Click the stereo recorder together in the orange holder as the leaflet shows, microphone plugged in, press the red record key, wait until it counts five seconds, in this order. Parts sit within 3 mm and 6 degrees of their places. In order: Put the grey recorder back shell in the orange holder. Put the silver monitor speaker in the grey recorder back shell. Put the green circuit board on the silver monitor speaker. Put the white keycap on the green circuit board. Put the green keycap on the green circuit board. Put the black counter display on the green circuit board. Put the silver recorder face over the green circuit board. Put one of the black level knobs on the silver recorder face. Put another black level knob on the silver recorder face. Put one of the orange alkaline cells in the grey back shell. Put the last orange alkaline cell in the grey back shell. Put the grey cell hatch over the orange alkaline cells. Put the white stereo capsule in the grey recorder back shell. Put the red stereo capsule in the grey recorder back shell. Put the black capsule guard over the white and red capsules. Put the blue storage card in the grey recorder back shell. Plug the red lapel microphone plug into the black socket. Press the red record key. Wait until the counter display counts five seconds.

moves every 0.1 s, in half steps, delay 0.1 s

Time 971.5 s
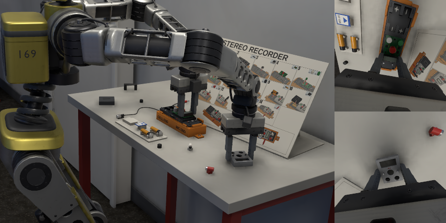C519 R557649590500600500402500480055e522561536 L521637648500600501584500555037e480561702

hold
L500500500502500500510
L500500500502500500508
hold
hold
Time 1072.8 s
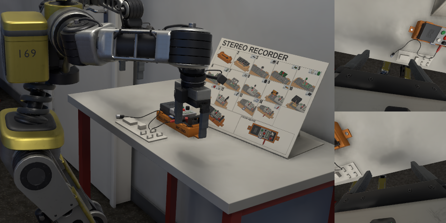C519 R521629592500600500552500415110e514556522 L473615681500600500555500417110e430556739

hold
hold
hold
hold
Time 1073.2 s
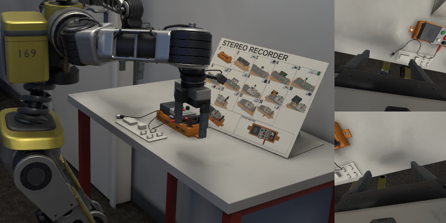C519 R521629592500600500552500415110e514556522 L473615681500600500555500417110e430556739

hold
hold
hold
hold
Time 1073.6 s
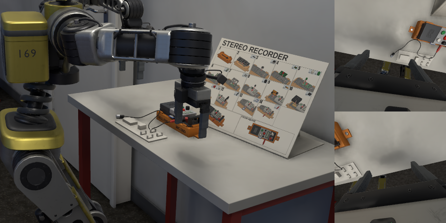C519 R521629592500600500552500415110e514556522 L473615681500600500555500417110e430556739

hold
hold
hold
hold
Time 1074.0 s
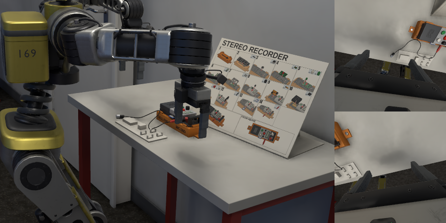C519 R521629592500600500552500415110e514556522 L473615681500600500555500417110e430556739

hold
hold
hold
hold
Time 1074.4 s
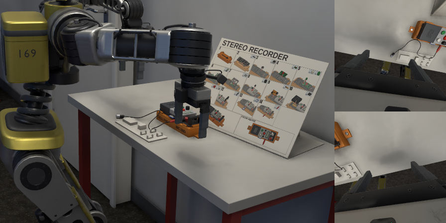C519 R521629592500600500552500415110e514556522 L473615681500600500555500417110e430556739

hold
hold
hold
hold
